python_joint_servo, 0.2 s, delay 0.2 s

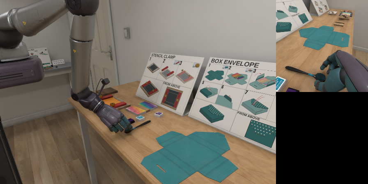R joints 52 79 15 121 9 -70 34, 398 -228 33, 57 5 -82, 9 -100 0, 19, tips 15 23 124, 15 70 125, 7 44 74, -10 40 66, -21 39 60. Torso joints 832. Base. Camera 68 -863 419, 50 80 -32, 83 -55 -8
arm.servo_j([0.909, 1.381, 0.260, 2.115, 0.152, -1.221, 0.601])
arm.gripper.move(0.019)
arm.move_thumb(0.015, 0.023, 0.124)
arm.move_index(0.015, 0.070, 0.125)
arm.move_middle(0.007, 0.044, 0.074)
arm.move_ring(-0.010, 0.040, 0.066)
arm.move_little(-0.021, 0.039, 0.060)
torso.move(0.832)
base.move(0.000, 0.000, 0.000)

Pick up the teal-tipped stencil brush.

arm.servo_j([0.901, 1.430, 0.252, 2.071, 0.143, -1.227, 0.606])
arm.gripper.move(0.018)
arm.move_index(0.015, 0.071, 0.125)
arm.move_little(-0.021, 0.039, 0.059)
